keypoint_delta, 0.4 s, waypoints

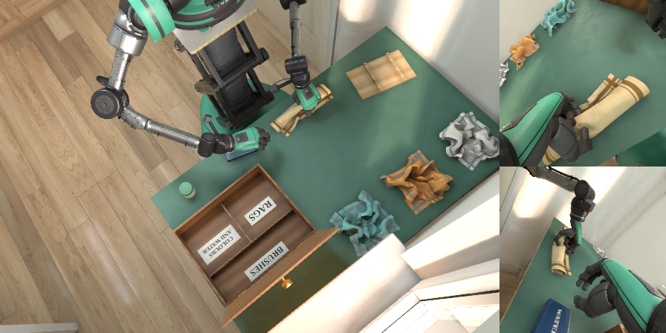R -125 1344 576, 37 92 10, 88 -38 29, 16, tips 15 31 124, 24 62 125, 6 62 125, -10 40 66, -22 39 60. L 24 1392 728, -18 95 25, -56 -31 77, 8, tips 18 -30 106, 18 -63 108, 6 -43 73, -10 -40 64, -22 -39 57. Base. Camera 2203, -11 93 34, 99 12 0

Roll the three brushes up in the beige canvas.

R500499501504499501496502498t500499500i500499500m500501500r500500499l500500500 L496496507500503499516506477t498511501i498489500m500499501r500499502l500500502 B500500500
